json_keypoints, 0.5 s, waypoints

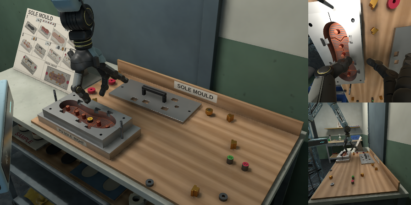R 420 366 118, 7 -12 -99, 89 46 1, 41, tips 0 -33 176, 30 125 157, 0 31 178, -30 125 157. Base. Camera 314 -640 729, 26 79 -55, 95 -32 0
{"arm": {"points": [411.0, 379.6, 236.4, 392.7, 351.6, 117.2, 446.8, 379.5, 117.9], "thumb": [0.0, -33.2, 175.8], "index": [30.3, 125.0, 156.8], "middle": [0.0, 30.9, 177.8], "ring": [-30.3, 125.2, 156.5]}, "base": [0.0, 0.0, 0.000]}

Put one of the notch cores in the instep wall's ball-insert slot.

{"arm": {"points": [430.8, 466.8, 216.2, 399.6, 455.1, 97.3, 455.9, 444.5, 97.5], "thumb": [0.0, -31.6, 176.5], "index": [30.3, 125.1, 156.8], "middle": [0.0, 29.1, 178.4], "ring": [-30.3, 124.6, 156.4]}, "base": [0.3, 0.0, 0.000]}
